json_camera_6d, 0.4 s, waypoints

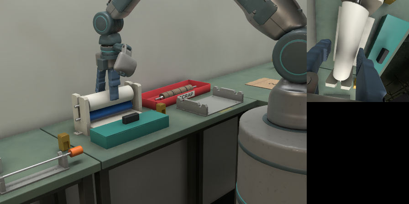R -137 -19 1245, 3 95 30, 67 20 -71, 68. Base. Camera 454, -3 -95 -30
{"arm": {"position": [-0.137, -0.019, 1.245], "rotation": [0.738, -0.222, 0.637, 0.674, 0.198, -0.712], "gripper": 0.068}, "base": [0.000, 0.000, 0.000]}

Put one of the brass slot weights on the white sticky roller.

{"arm": {"position": [-0.168, -0.050, 1.181], "rotation": [0.739, -0.221, 0.637, 0.673, 0.200, -0.712], "gripper": 0.068}, "base": [0.000, 0.000, 0.000]}
